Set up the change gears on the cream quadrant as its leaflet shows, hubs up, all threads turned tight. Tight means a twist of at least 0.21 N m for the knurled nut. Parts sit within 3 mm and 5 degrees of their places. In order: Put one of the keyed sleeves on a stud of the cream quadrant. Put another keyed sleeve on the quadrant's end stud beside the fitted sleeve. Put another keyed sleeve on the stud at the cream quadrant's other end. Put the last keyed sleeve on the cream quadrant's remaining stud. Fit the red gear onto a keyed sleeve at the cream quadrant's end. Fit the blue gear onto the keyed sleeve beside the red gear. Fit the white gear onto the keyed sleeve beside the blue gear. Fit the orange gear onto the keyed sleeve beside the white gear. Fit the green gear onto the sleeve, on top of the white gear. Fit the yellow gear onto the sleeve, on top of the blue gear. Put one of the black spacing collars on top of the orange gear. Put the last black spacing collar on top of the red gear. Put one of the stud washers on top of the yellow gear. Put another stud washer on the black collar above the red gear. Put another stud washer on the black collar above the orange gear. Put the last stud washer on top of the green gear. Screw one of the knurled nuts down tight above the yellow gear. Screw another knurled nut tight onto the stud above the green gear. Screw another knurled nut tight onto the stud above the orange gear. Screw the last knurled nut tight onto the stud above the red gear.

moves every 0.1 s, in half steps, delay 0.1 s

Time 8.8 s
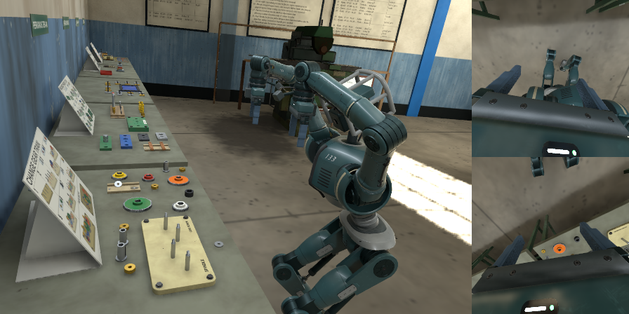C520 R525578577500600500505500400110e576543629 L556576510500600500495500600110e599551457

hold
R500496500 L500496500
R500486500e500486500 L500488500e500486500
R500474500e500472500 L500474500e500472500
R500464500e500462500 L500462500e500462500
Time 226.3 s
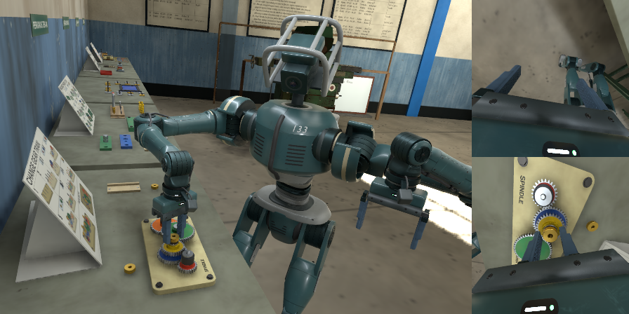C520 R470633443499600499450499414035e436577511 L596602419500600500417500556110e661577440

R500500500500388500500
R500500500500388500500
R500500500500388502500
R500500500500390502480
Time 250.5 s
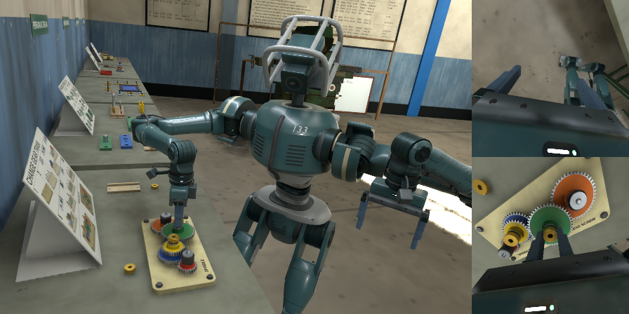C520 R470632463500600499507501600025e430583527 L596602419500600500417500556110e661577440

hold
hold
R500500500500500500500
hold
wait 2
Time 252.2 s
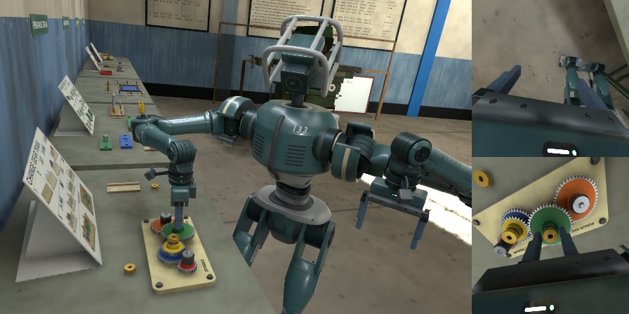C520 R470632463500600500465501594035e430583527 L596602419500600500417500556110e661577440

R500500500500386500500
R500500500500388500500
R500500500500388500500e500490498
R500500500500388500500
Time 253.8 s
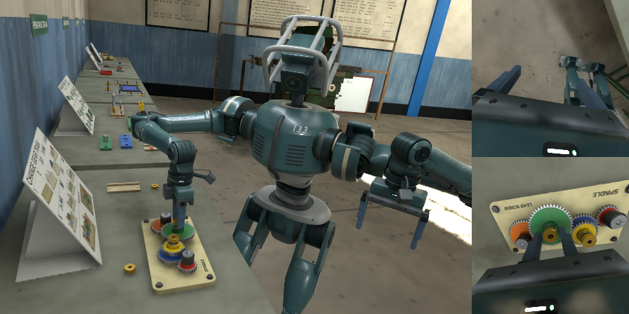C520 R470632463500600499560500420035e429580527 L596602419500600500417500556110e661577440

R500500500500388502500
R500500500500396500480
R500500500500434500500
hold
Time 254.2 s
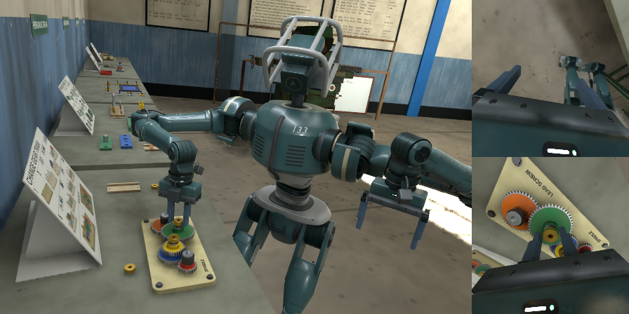C520 R470632463500600499599500486029e429578527 L596602419500600500417500556110e661577440

hold
R498500500500508500500
R498500500500548500500
R498500500500590500500
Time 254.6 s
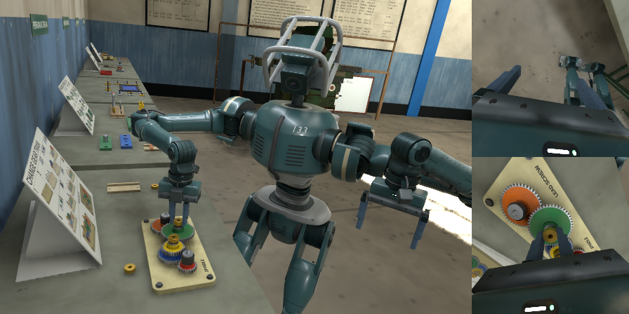C520 R470632463500600499599500484025e429578527 L596602419500600500417500556110e661577440

R500500500500610500500
R500500500500612500500
R500500500500612498500
R498500500500614498500e499498504
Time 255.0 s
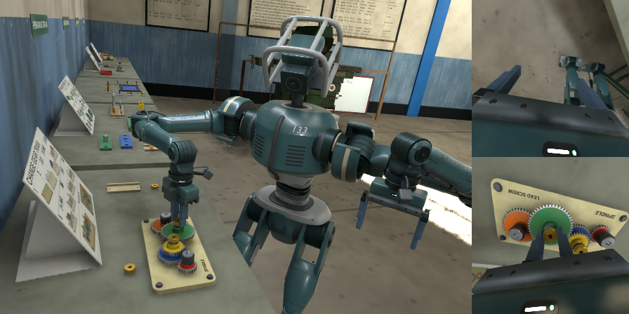C520 R470632463499600499555500417025e429580527 L596602419500600500417500556110e661577440

R498500500500614500500
R498500500500614500500
R500500500498612500500
R500500500498612500500
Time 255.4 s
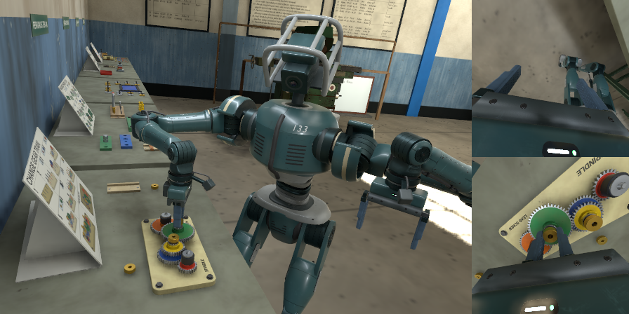C520 R470632463500600500484500401025e430580527 L596602419500600500417500556110e661577440

R500500500498612500500
R498500500498612500500e500500500
R498500500498612500500
R498500500498612500500
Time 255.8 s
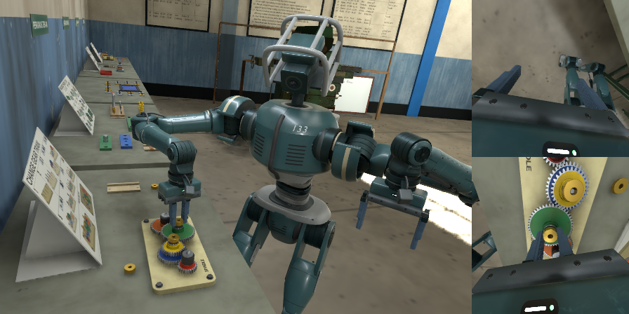C520 R470632463500600500415500448025e430581527 L596602419500600500417500556110e661577440

R498500500498614500500
R500500500500612500500
R500500500500612500500
R500500500500612500500e500498500
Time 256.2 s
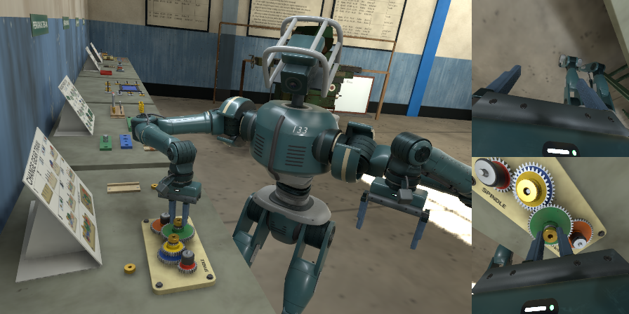C520 R470632463500600500408500540025e430583527 L596602419500600500417500556110e661577440

R498500500500612500500
R498500500498608500500
R498500500500582500500
R498500500500552500500
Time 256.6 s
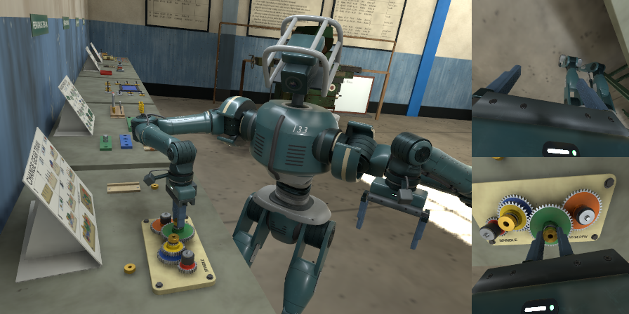C520 R470632463500600499460501591025e430583527 L596602419500600500417500556110e661577440

R498500500498538500500
R498500500500536500500
R498500500500538500500
R498500500498534500500
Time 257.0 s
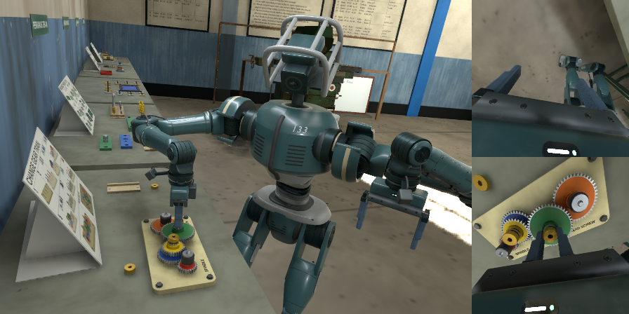C520 R470632463500600500497500600025e430583527 L596602419500600500417500556110e661577440

R498500500500520500500
hold
hold
R498500500500500500510
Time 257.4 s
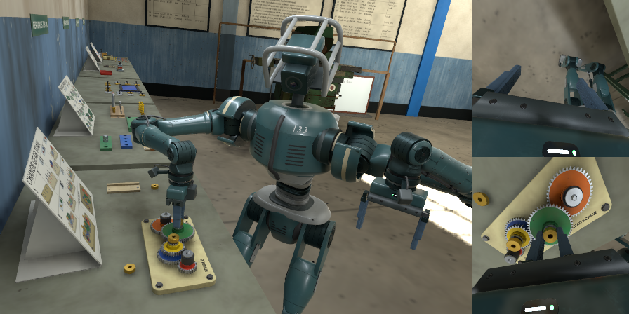C520 R470632463500600499510501600025e430584527 L596602419500600500417500556110e661577440

hold
hold
hold
R502500500500492500500
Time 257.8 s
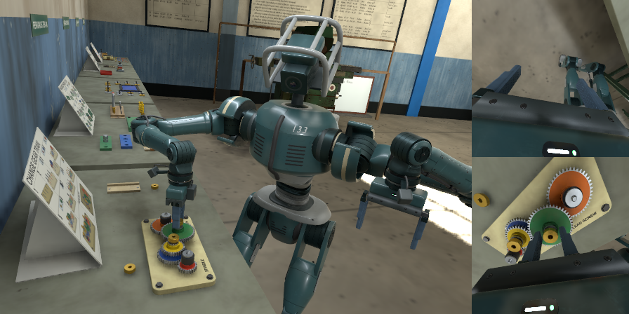C520 R470632463500600499510501599035e430584527 L596602419500600500417500556110e661577440

R502500500500452500500
R500500500500410500500
R500500500500390500500
R500500500500388500500e500488498
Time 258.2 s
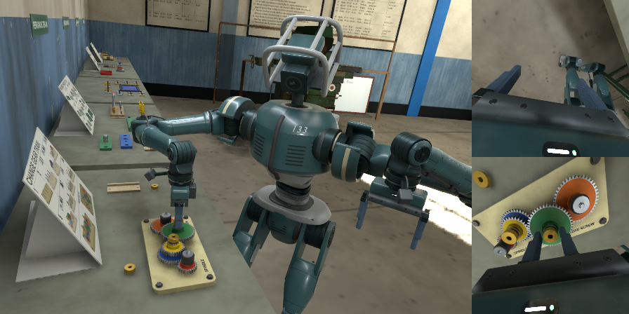C520 R470632463500600499475501597035e430583527 L596602419500600500417500556110e661577440

R500500500500388500500
R500498500500388500500
R500500500500386500500
R500500500500388500500
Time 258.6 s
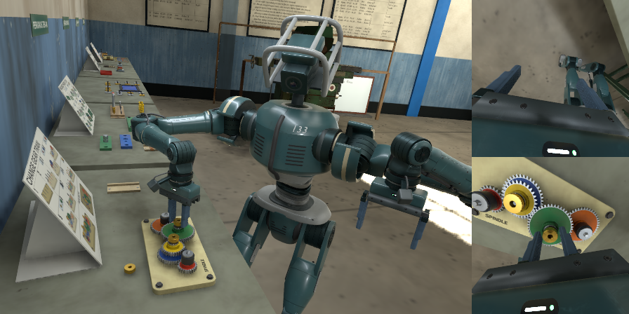C520 R470632463500600500406500535035e430582527 L596602419500600500417500556110e661577440

R500500500500388500500
R500500500500388500500
R500500500500388500500
R500500500500388500500e500490498
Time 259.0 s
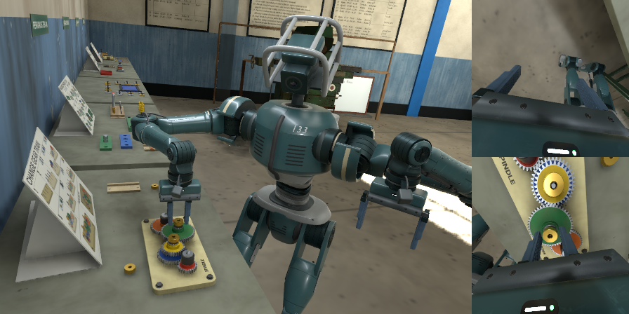C520 R470632463500600500412500452035e430581527 L596602419500600500417500556110e661577440

R500500500500388500500
R500500500500388500500
R500500500500388500500
R500500500500388500500
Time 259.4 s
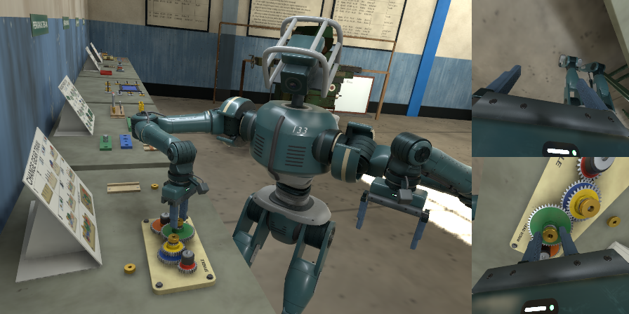C520 R470632463500600500469500405035e429580527 L596602419500600500417500556110e661577440

R500500500500388500500
R500500500500388500500e500492500
R500500500500388500500
R500500500500390502500
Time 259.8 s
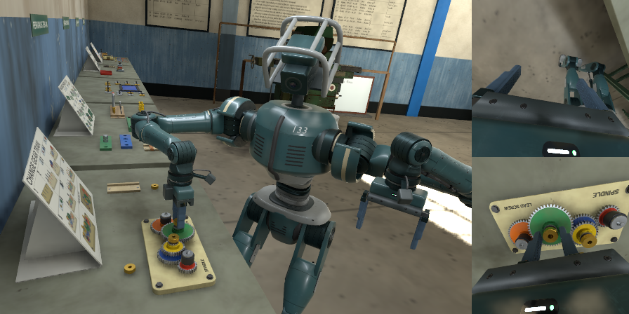C520 R470632463500600499561500421035e429579527 L596602419500600500417500556110e661577440

R500500500500390502500
R500500500500394500480
R500500500500436500500
R500500500500478500500
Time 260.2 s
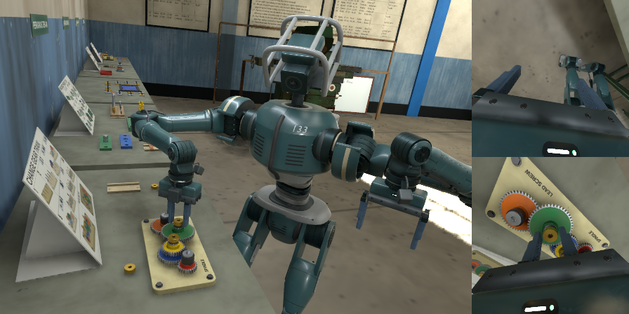C520 R470632463500600499599500486027e429579527 L596602419500600500417500556110e661577440

hold
R500500500500508500500
R498500500500548500500
R498500500500590500500e500498500
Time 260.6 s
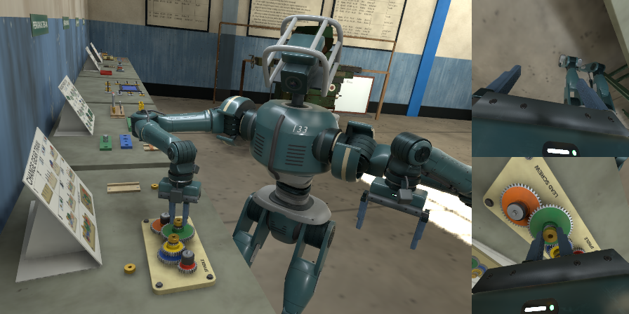C520 R470632463500600499599500488025e429579527 L596602419500600500417500556110e661577440

R498500500500608500500
R500500500500612500500
R500500500500614500500
R500500500500612498500
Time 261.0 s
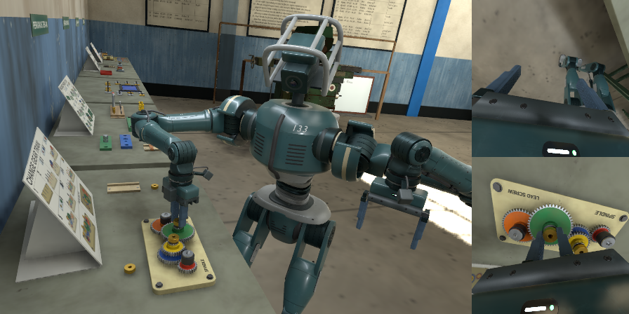C520 R470632463499600500555500416025e430580527 L596602419500600500417500556110e661576440

R500500500500610498500e498498502
R500500500500612500500
R500500500498612500500
R500500500498614500500
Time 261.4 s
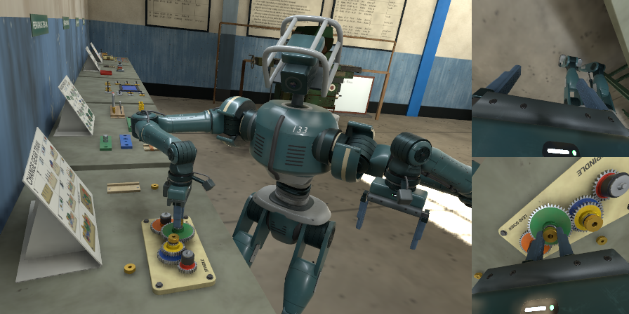C520 R470632463500600500473500404025e429580527 L596602419500600500417500556110e661577440

R500500500500612500500
R500500500498612500500
R500500500498614500500
R500500500500612500500
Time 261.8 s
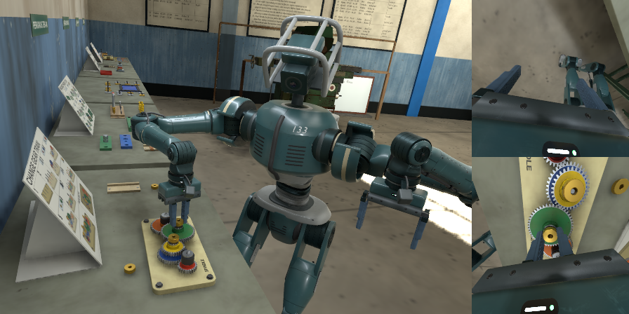C520 R470632463500600500415500448025e430581527 L596602419500600500417500556110e661577440

R500500500500612500500e498496502
R500500500498612500500
R498500500498612500500
R498500500500612500500
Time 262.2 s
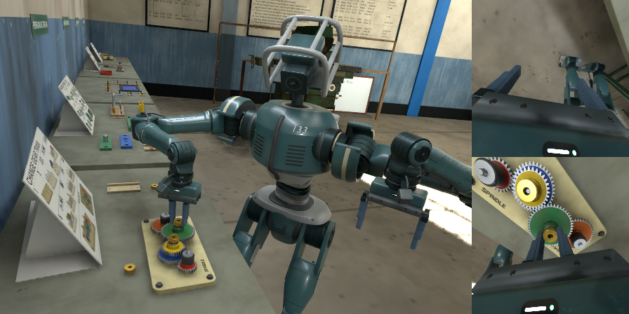C520 R470632463500600500405500530025e430581527 L596602419500600500417500556110e661577440

R498500500500614500500
R498500500498612500500
R498500500500612500500
R498500500500606500500
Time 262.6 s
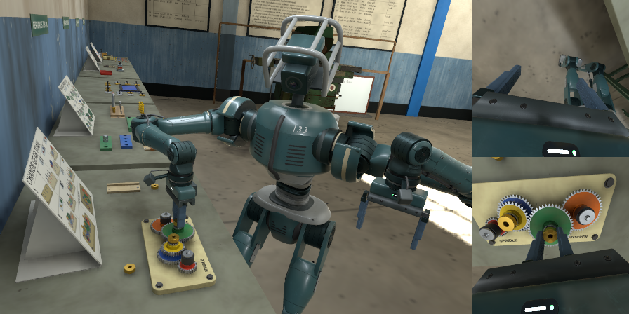C520 R470632463500600500470500596025e430583527 L596602419500600500417500556110e661577440

R498500500498564500500
R498500500500524500500
hold
hold
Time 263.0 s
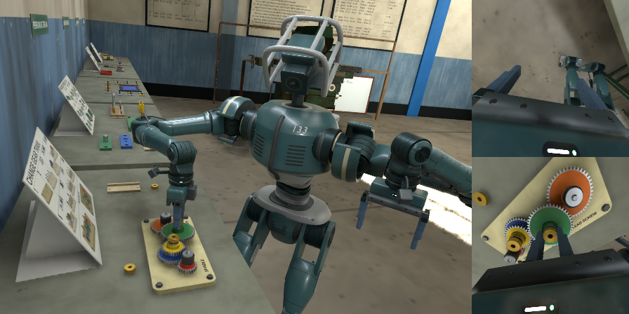C520 R470632463500600500510500599025e430584527 L596602419500600500417500556110e661577440

R498500500500498500510
hold
hold
hold
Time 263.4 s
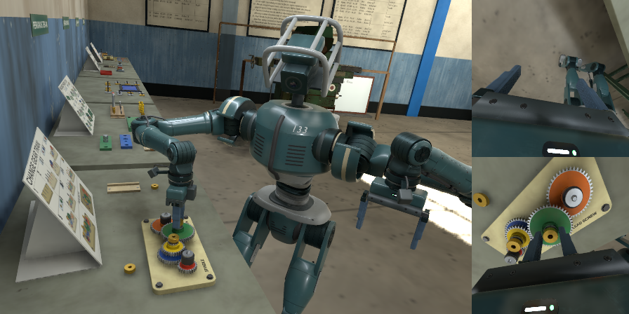C520 R470632463500600500510500599035e430584527 L596602419500600500417500556110e661577440

R502500500500492500500
R500500500500452500500
R500500500500410500500e500490498
R500500500500392500500
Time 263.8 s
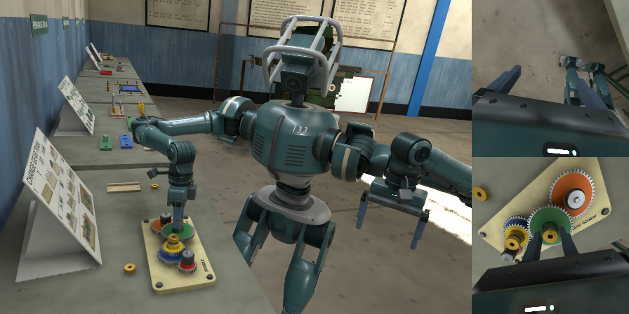C520 R470632463500600500494500600035e430584527 L596602419500600500417500556110e661577440

R500500500500388500500
R500500500500388500500
R500500500500388500500
R500500500500388500500
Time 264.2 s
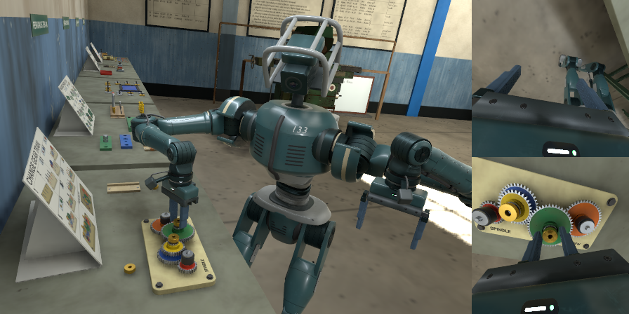C520 R470632463500600500416500554035e430582527 L596602419500600500417500556110e661577440

R500500500500388500500
R500500500500386500500e500486498
R500500500500388500500
R500498500500388500500
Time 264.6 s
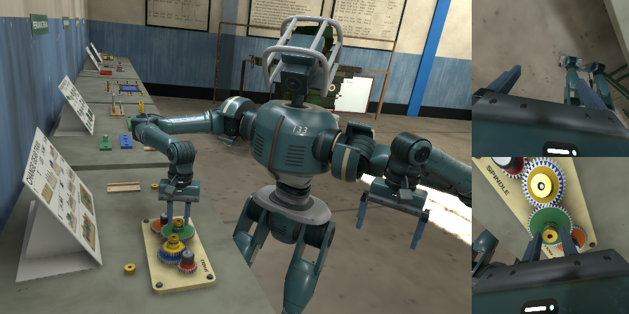C520 R470632463500600500404500471035e429580527 L596602419500600500417500556110e661577440

R500500500500388500500
R500500500500388500500
R500500500500386500500
R500500500500390500500
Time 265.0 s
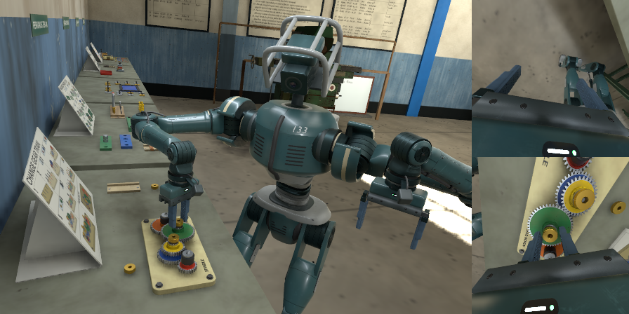C520 R470632463500600500459500409035e429580527 L596602419500600500417500556110e661577440

R500500500500390502500
R500500500500388502500
R500500500500386500500e500492500
R500500500500388500500
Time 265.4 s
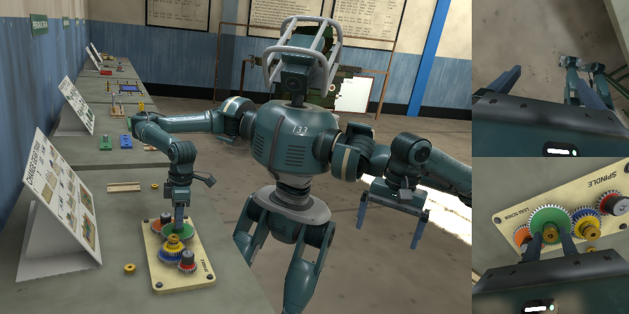C520 R470632463499600499532500405035e429580527 L596602419500600500417500556110e661577440

R500500500500388500500
R500500500502390500500
R500500500502396502480
R500500500500434502500
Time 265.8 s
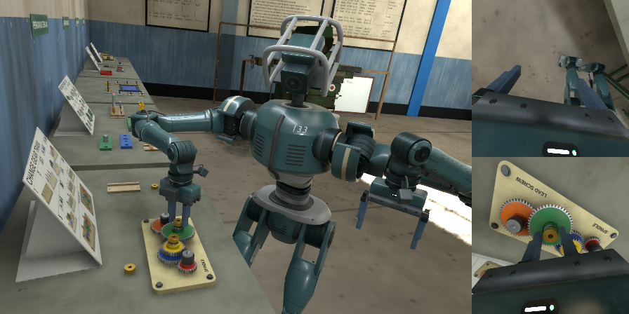C520 R470632463500600499592500462035e429579527 L596602419500600500417500556110e661577440

R500500500500478500500
hold
R500500500500508500500
R500500500500548500500
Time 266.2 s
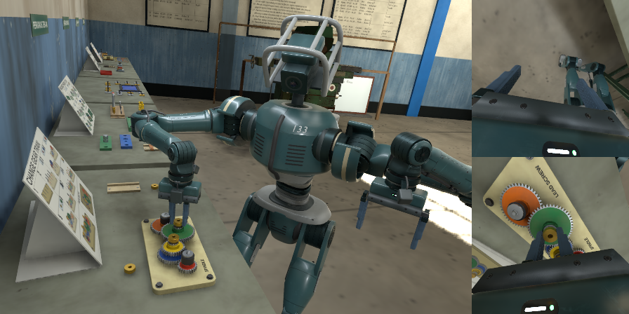C520 R470632463499600499599500489025e429579527 L596602419500600500417500556110e661577440

R500500500500590500500e498498502
R498500500500608500500
R498500500500612500500
R500500500498612500500
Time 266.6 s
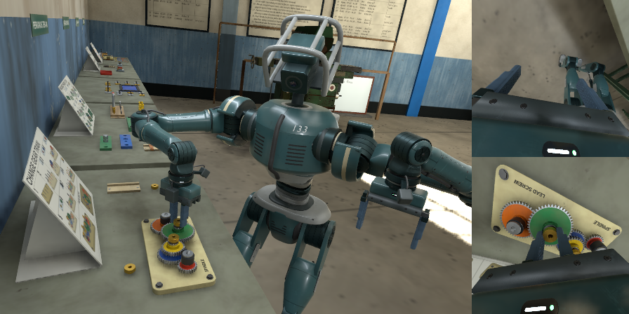C520 R470632463499600500579500438025e429579527 L596602419500600500417500556110e661577440

R500500500498614500500
R500500500498612500500e498498502
R500500500498612500500
R500500500498612500500
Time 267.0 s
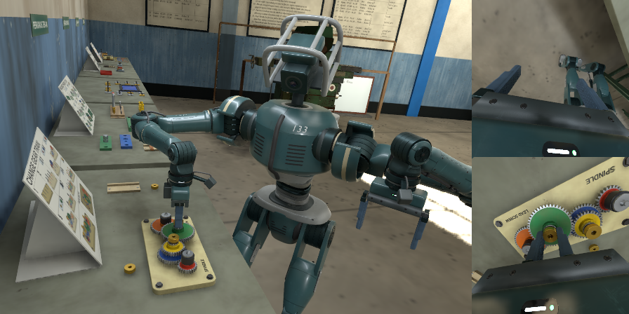C520 R470632463499600500505500400025e430579526 L596602419500600500417500556110e661577440

R500500500498612500500
R500500500498612500500
R500500500498614500500
R500500500498614500500
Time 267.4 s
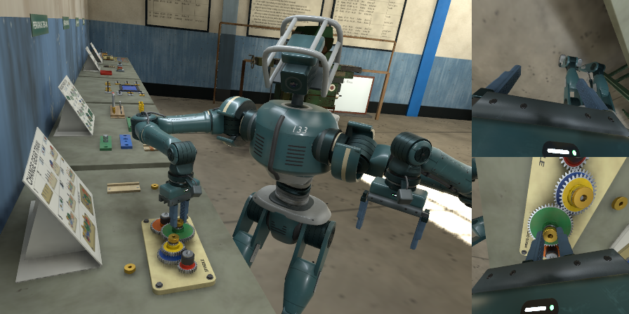C520 R470633463500600500421500439025e430581527 L596602419500600500417500556110e661577440

R498500500498612500500
R498500500498612500500e499500504
R500500500498614500500
R500500500498612500500
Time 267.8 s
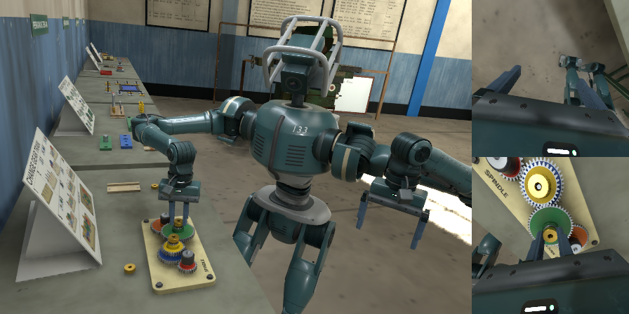C520 R470633463500600500402500520025e430582527 L596602419500600500417500556110e661577440

R498500500500612500500
R498500500500612500500
R498500500500612500500
R498500500500614500500e500500500
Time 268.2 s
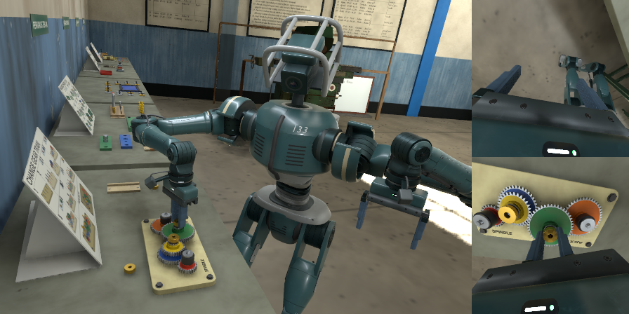C520 R470633463500600499441501581025e430583527 L596602419500600500417500556110e661577440

R498500500500604500500
R498500500500564500500
R498500500500524500500
hold
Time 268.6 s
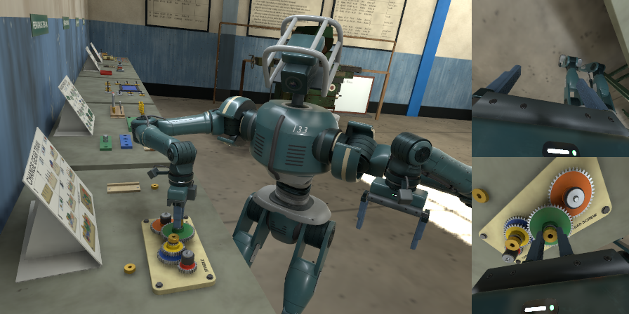C520 R470633463500600500509500600025e430584527 L596602419500600500417500556110e661577440

hold
R498500500500498500510
hold
hold
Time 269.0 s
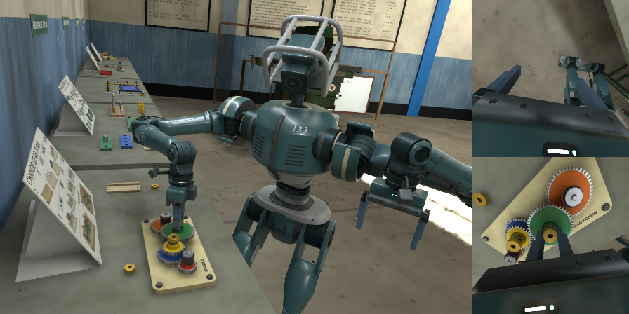C520 R470633463500600500510500599030e430584527 L596602419500600500417500556110e661577440

hold
R502500500500492500500
R502500500500452500500
R500500500500410500500
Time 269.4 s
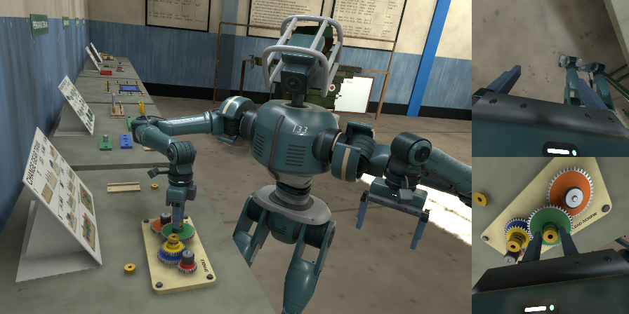C520 R470633463500600500503500600035e430584527 L596602419500600500417500556110e661577440

R500500500500392500500
R500500500500390500500
R500500500500388500500e500490498
R500500500500388500500
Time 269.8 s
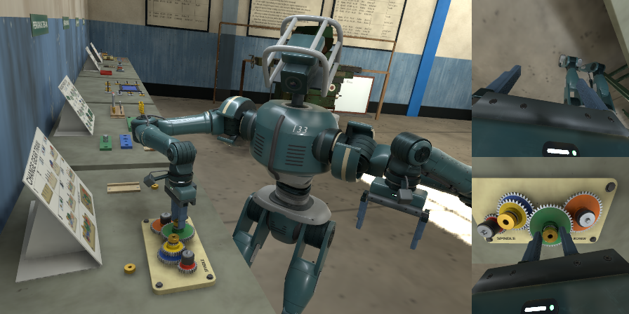C520 R470633463500600500437500578035e430583527 L596602419500600500417500556110e661577440

R500500500500388500500
R500500500500388500500
R500500500500388500500
R500500500500386500500
